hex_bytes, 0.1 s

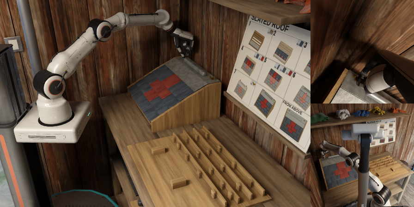R 154 688 1966, 8 100 4, 94 -9 32, 0, tips 23 58 176, 24 76 178, 9 64 89, -14 60 79, -31 59 72. Base. Camera 928, -2 46 89, 100 4 0

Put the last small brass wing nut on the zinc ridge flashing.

8047FE818800800800FFF800800800800800800800800800800800800800800800800800800
